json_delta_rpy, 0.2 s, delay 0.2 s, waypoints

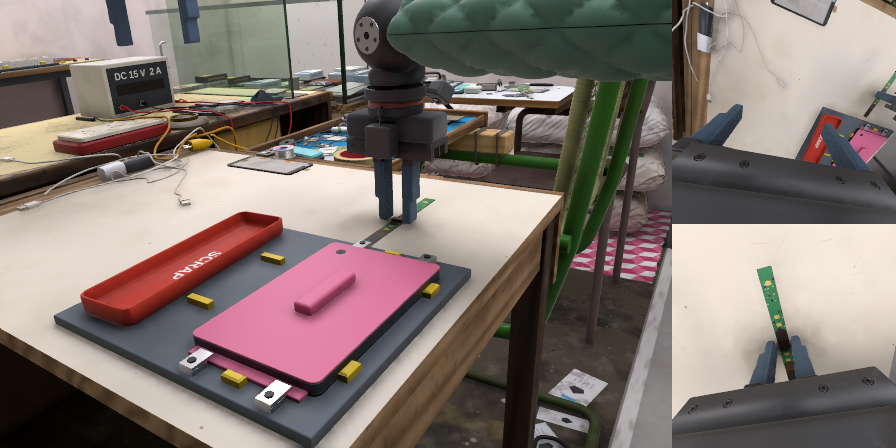R 820 84 16, 0 0 -100, -10 -99 0, 22. L 778 399 235, 0 0 -100, 0 -100 0, 110. Camera 239 -161 253, 80 46 -37, 48 -88 -6

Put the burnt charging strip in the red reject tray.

{"right": {"position": {"x": 0.5, "y": -0.3, "z": -1.6}, "rotation": {"roll": 0.0, "pitch": -1.0, "yaw": 0.0}}, "left": {"position": {"x": -0.4, "y": 0.1, "z": 0.3}, "rotation": {"roll": 0.0, "pitch": -0.1, "yaw": 0.0}}}
